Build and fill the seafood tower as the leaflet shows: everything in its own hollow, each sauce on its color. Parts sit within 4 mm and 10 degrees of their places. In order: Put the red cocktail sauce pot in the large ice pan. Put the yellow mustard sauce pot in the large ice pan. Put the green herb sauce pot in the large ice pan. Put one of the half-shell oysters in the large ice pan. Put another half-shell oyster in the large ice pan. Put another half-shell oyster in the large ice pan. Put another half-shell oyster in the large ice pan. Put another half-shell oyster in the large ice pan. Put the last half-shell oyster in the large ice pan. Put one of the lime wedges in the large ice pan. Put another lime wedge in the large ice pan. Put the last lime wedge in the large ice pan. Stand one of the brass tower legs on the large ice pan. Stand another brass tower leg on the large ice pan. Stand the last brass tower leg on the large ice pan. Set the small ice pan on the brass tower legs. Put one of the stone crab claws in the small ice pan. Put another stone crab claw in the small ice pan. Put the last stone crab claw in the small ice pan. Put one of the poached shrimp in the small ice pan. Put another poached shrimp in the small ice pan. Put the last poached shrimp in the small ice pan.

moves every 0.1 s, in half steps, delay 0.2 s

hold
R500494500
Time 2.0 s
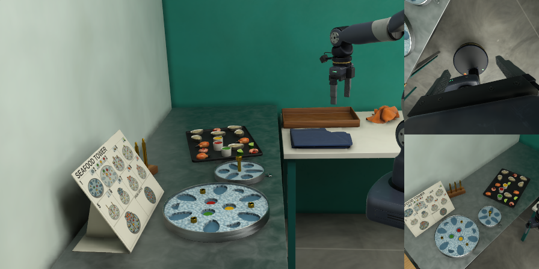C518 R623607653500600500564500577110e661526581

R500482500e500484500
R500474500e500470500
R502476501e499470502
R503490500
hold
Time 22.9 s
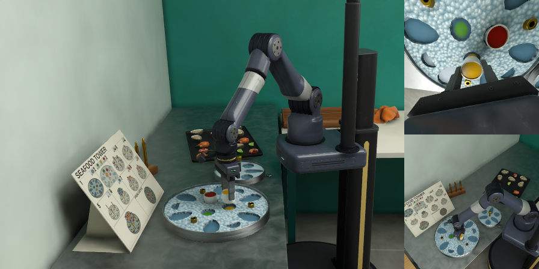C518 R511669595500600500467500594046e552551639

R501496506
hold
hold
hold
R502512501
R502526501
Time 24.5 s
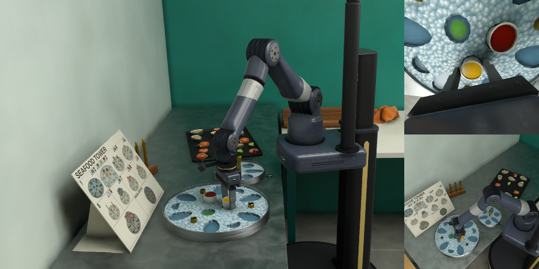C518 R511677595500600500467500594058e549555636

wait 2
R502478501
R501456506
R502432527
R503420555500500500506
R505432591
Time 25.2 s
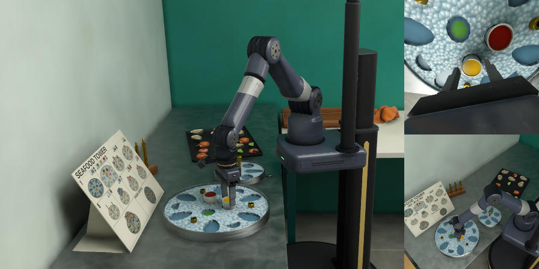C518 R511671596500600500467500594058e552550640

R506456619
R505478633500500500500
R505490633
R506498632
R507504637
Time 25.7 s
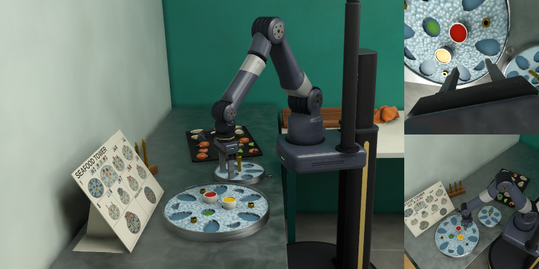C518 R512658624500600500467500594064e558536660

R507508637
R505512636
R505516636
R505518636
R505520633
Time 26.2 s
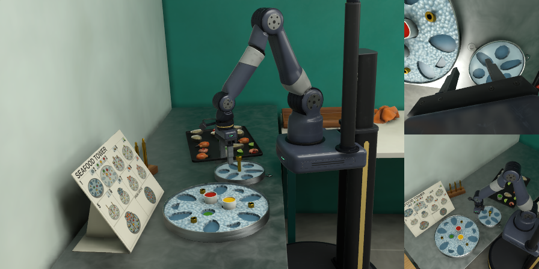C518 R514660660500600499467501594064e558531677

R504520635
R505522636
R505524633
R503524632
R505524633
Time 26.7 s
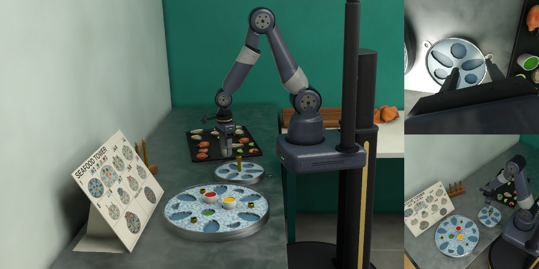C518 R515666696500600499467501594064e554533694

R506524629
R505524621
R503518591503498500500
R502512562
R501506531
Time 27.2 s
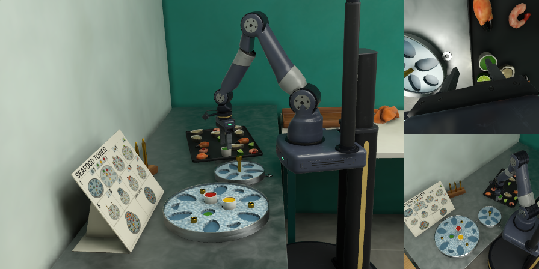C518 R516672729500600499466501594064e550539713

hold
hold
hold
hold
hold
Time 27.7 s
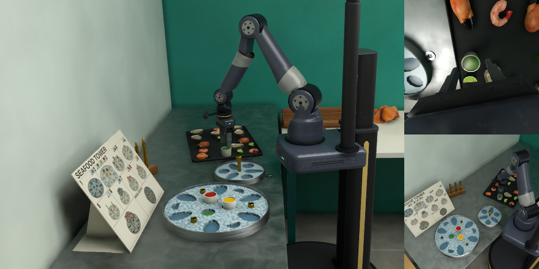C518 R516673735500600500466500594064e550540715

R500500497
hold
hold
hold
R501522498
R501540498
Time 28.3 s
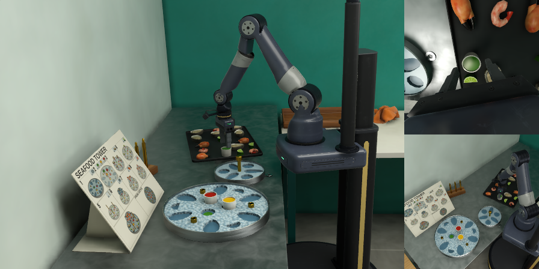C518 R516673734500600500466500594064e550540715

R500540500
R500524500499500502478
R502512501
R502506501
hold
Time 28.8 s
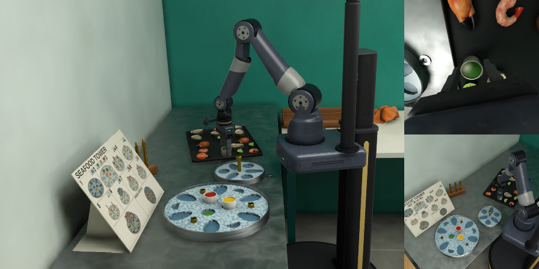C518 R516681734500600499466500594049e545545718

hold
R501488498
R499472494500498500494
R497458472
R493454444
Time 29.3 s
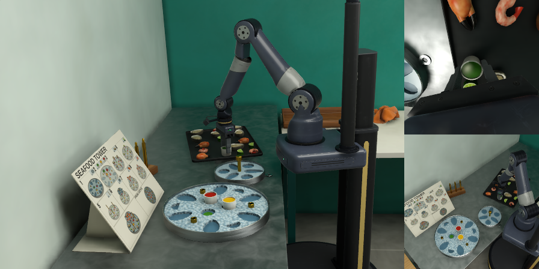C518 R516679734500600500465500594047e546543717

R486458411
R482464387
R480470376
R480474373
R480478373
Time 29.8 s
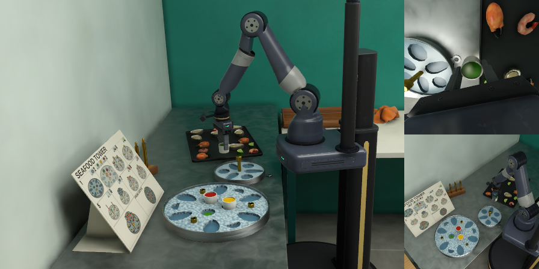C518 R512668709500600500465499594046e551535699

R479482372
R480484370498502499500
R480486370
R478488369
R478490369
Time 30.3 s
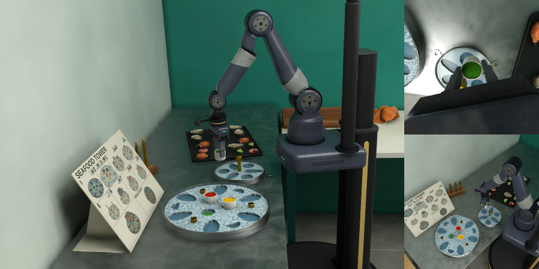C518 R507664675500600501466499594046e552534681

R480492370
R480494370
R479496372
R478496369
R478498369
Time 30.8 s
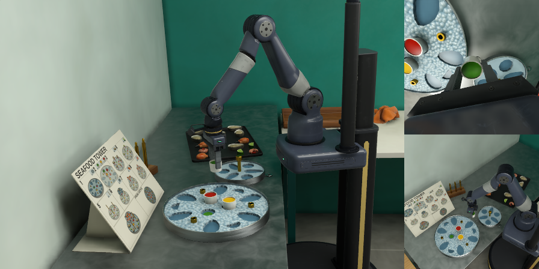C518 R501662640500600501466499594046e550539664

R480502373
R479506372
R479510372
R480518383
R483524398
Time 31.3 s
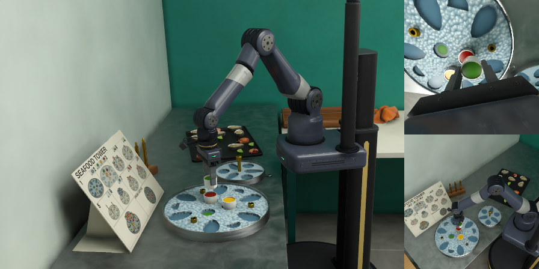C518 R495663604500600501466499594046e546551646

R489526433
R496524464
R499514489
hold
hold
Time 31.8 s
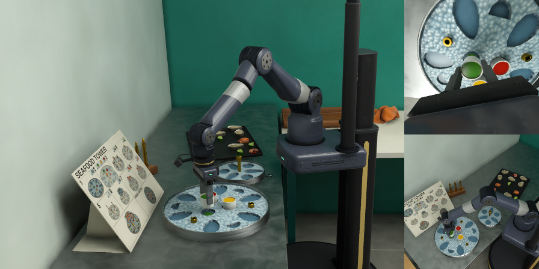C518 R493669588500600500466500594046e543562636

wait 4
R502496504
hold
hold
hold
R502512501
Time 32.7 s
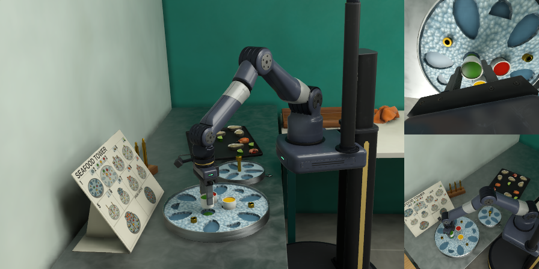C518 R493669588500600500466500594046e543562636

R503524502
R503526502
R502522501
R502518501
R502512501
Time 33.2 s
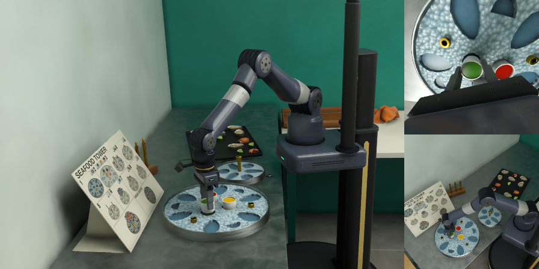C518 R493675588500600500466500594046e542565634

R502506501
R500504503500502500511
hold
hold
hold
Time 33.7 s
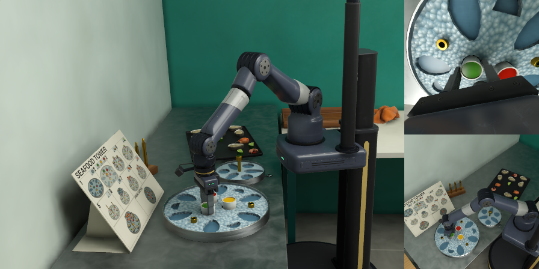C518 R493677588500600500467500594058e541566634

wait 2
R502482501
R502464504
R504454521
R504458546
R506466581
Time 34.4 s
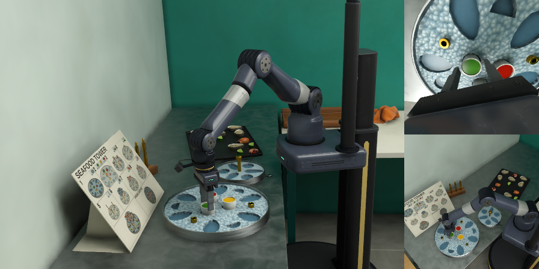C518 R493671590500600500467500594057e542562636

R509476611500502500507
R510484627500504500500
R510490630500506500500
R510494630502506501500
R510496630502506501500
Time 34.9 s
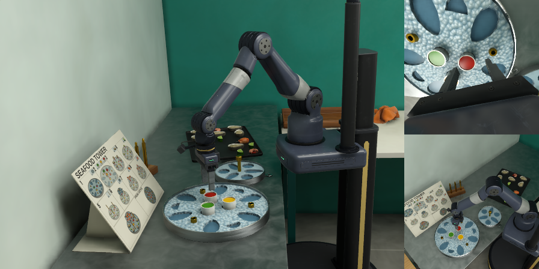C518 R495666618500600499469501595064e545548652

R509498631500506500500
R510498630500506500500
R511500633503508500500
R510500630503508500500
R509502629500508500500
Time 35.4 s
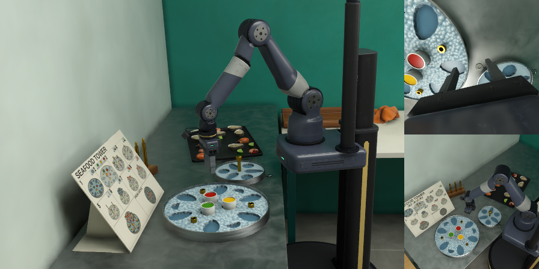C518 R497665653500600500475500597064e546540670

R509504629500506500500
R509504629503506500500
R509504631503508500500
R509506629502508501500
R509506629502506501500
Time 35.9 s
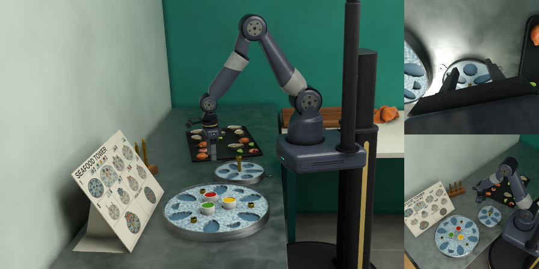C518 R500667688500600500482500598064e546537688

R509506631501506498500
R509508629501508498500
R509508631502508501500
R509508631502506501500
R507508630503506500500
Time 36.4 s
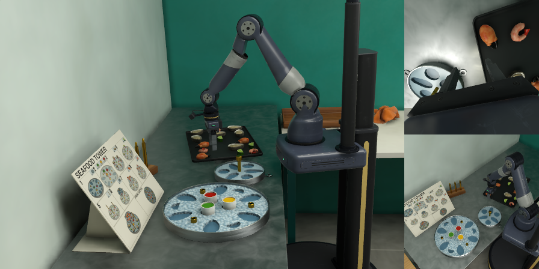C518 R502669722500600499488501599064e546540707

R507510630503508500500
R507510627502508501500
R508510626500506500500
R508512626501506498500
R509512629503506500500
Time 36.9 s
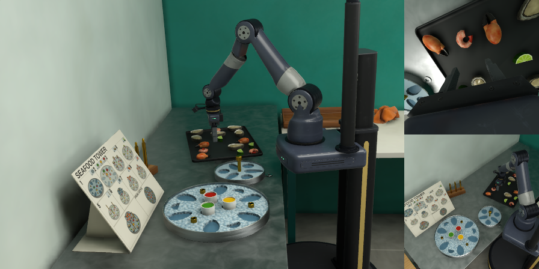C518 R504671757500600499494501600064e547547726

R507512630503506500500
R509512629502506501500
R509514621502506501500
R507514612
R505510585
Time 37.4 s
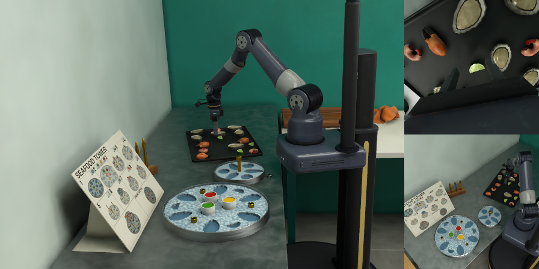C518 R507675791500600499500501600064e548560744

R505506552
R502502524
hold
R500498500500502500500
hold
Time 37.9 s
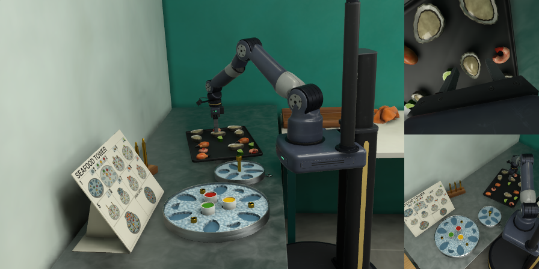C518 R507677805500600500500500600064e549568751

hold
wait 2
R500498497
R499498494
hold
hold
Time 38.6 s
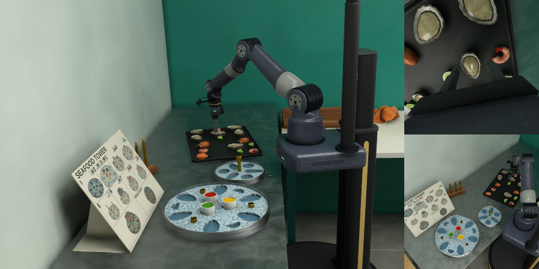C518 R507677804500600500501500600064e549568751

hold
R501512498500498500500
R500526497500496500500
R500530497
R501522498502500501480
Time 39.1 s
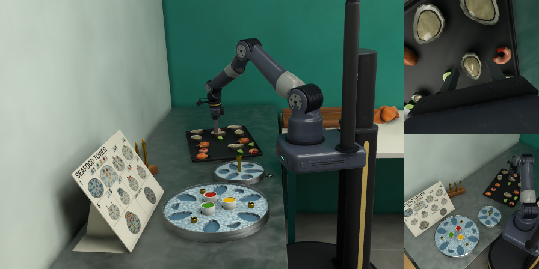C518 R507680804500600499500501600064e548569751

R501512498
R501506498500500500500
R501502498
hold
hold
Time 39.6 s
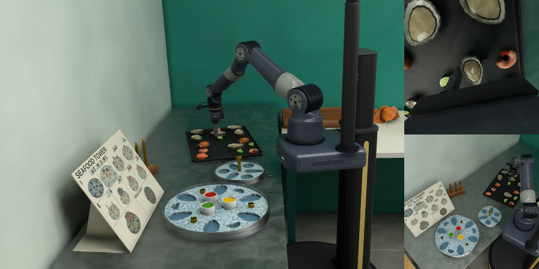C518 R507683804499600500500500600049e547571752

R501500498500500500495
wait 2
R501484498
R501468493
R496458466
R489456436500502500500
R483462405501506498500
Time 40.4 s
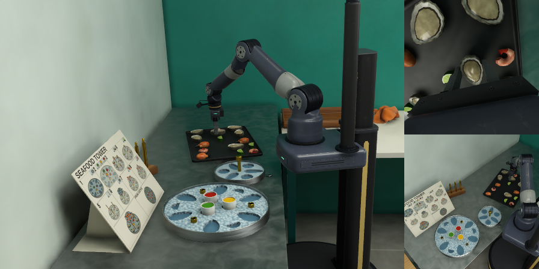C518 R507678801499600500500500600049e548567749

R479468387500508500500
R476476378500510500500
R478480376498512499500
R478484376498512499500
R478486376499514502500
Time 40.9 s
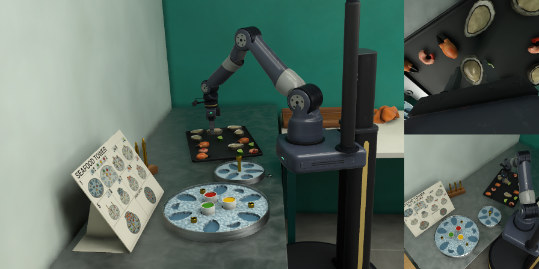C518 R501670772500600501508499600049e546552732

R478488376499514502500
R478490376497514500500
R478492376498514499500
R478492376500514500500
R478492376499514502500
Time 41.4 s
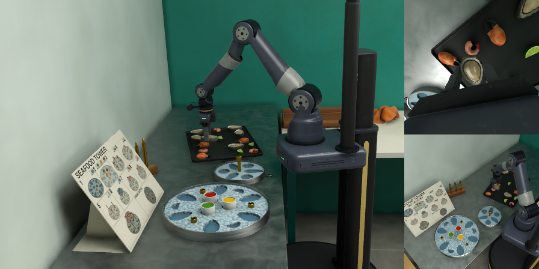C518 R495668738500600501521499598049e543544714

R478494379497514500500
R476496378498514499500
R478498376498514499500
R478498376499514502500
R478498376499516502500
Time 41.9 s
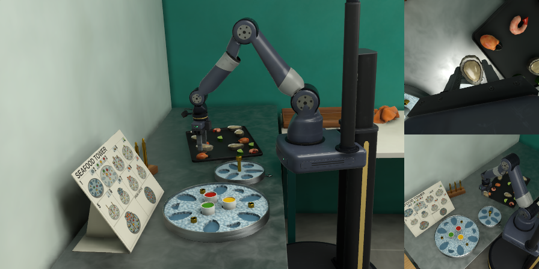C518 R488667705501600501534499594049e540542696

R477500380497514500500
R476500375498514499500
R476500378500514500500
R476502378499514502500
R478504376497514500500
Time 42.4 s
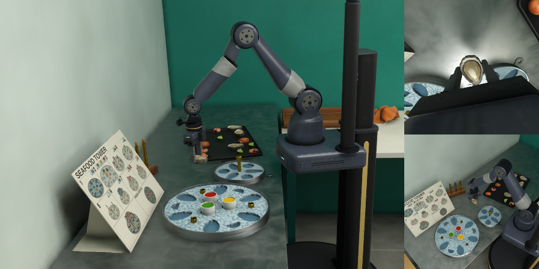C518 R482667671500600501546499589049e537545679

R478506376497514500500
R477506380499514502500
R477508380499512502500
R478510382500510500500
R482512397500508500500
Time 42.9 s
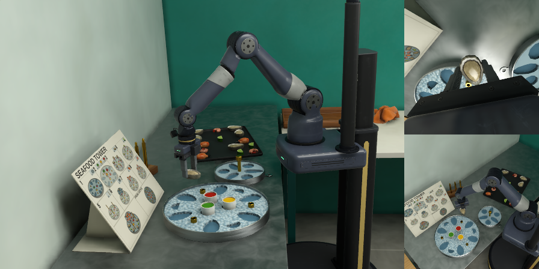C518 R476669637500600501558500582049e534553661

R486510421
R491508450497502500500
R496502479497502500500
hold
R502498501
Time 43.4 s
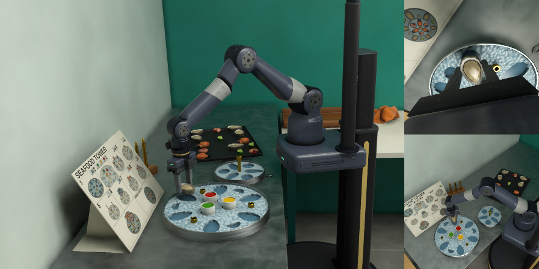C518 R472671619500600500561499579049e531562651

hold
hold
hold
R502496504
R502496507
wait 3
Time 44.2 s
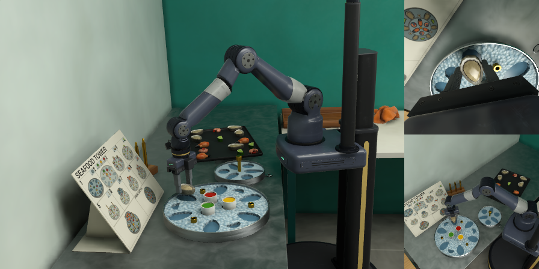C518 R472671619500600500561500579049e531562651

R503510502
R503522502500502500500
R502526501
R502520501
R502516501
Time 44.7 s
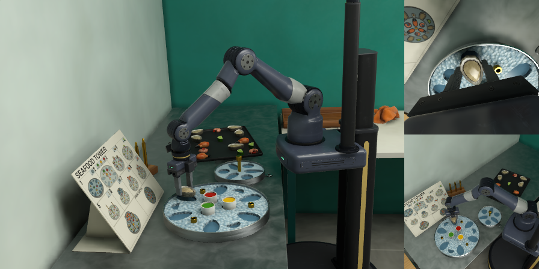C518 R472675619500600500562500579049e530564651

R500512503
R500508503
R503504502500500500512
hold
R502500501
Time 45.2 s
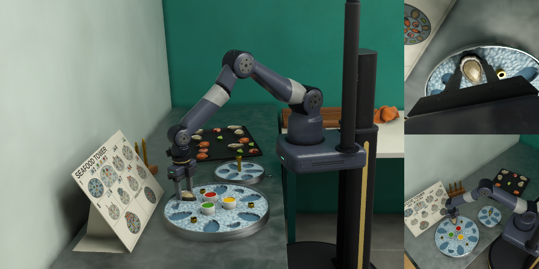C518 R472679619500600500562500579052e529566650

hold
hold
hold
R503482502
R502468507
R503466528
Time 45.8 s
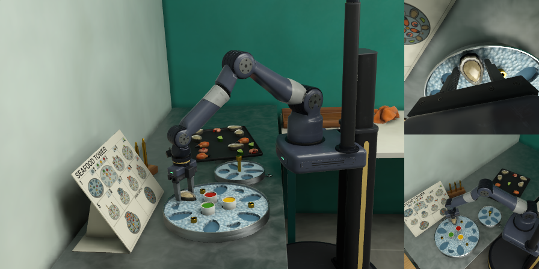C518 R472679619500600500562499579061e529565650

R504472554499502502500
R505480585499504502500
R507484612500506500504
R507488625500506500500
R507492630500508500500
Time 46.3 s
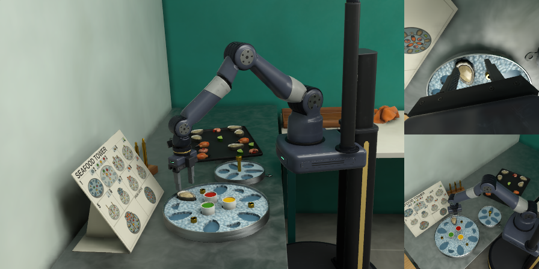C518 R473672633500600500563500577061e531556660

R509496631501510498500
R509496629503510500500
R507498627502510501500
R508498626500510500500
R508500626500510500500
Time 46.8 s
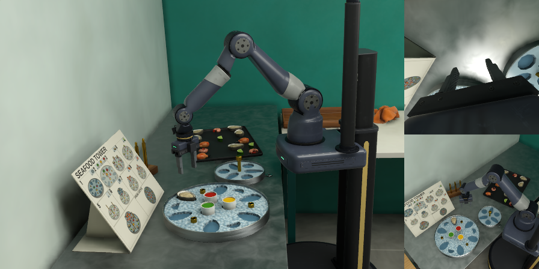C518 R475671667500600500569500572065e532550679

R508500626502510501500
R507502627502510501500
R508502626501510498500
R508502626501510498500
R507504627502510501500
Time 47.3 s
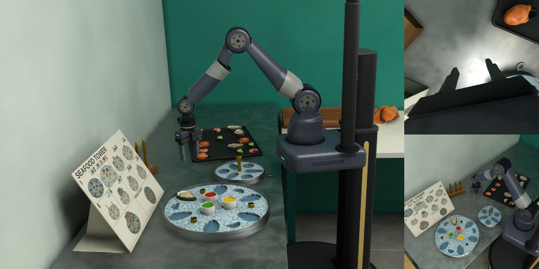C518 R476671701500600500576501565065e532550697

R507504627502510501500
R507504625500510500500
R507504625500510500500
R508506626503512500500
R508506626503510500500
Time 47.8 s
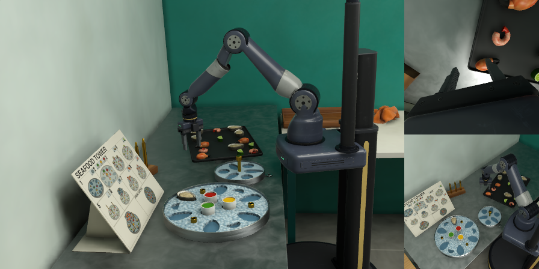C518 R478672735500600499582501558065e533554716

R508508626500510500500
R508508626500510500500
R508508623502510501500
R507508617502508501500
R507508607
